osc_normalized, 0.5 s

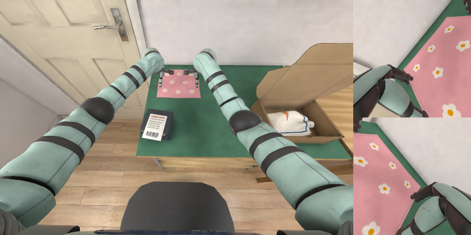R 716 -103 46, -1 -5 -100, 100 -1 -1, 78, tips 12 -7 104, 18 82 106, 3 86 106. L 720 99 45, -1 5 -100, -100 2 1, 79, tips 12 7 104, 18 -85 106, 3 -85 105. Base. Camera 176 1 507, 53 1 -85, 2 -100 0

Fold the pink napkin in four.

[0.000, -0.004, -0.023, 0.005, -0.010, -0.012, -0.94, 0.000, 0.000, 0.000, 0.000, 0.000, 0.000, 0.000, 0.000, 0.000, -0.003, 0.002, -0.024, -0.002, -0.012, 0.000, -0.97, 0.000, 0.000, 0.000, 0.000, 0.000, 0.000, 0.000, 0.000, 0.000, 0.000, 0.000, 0.000]
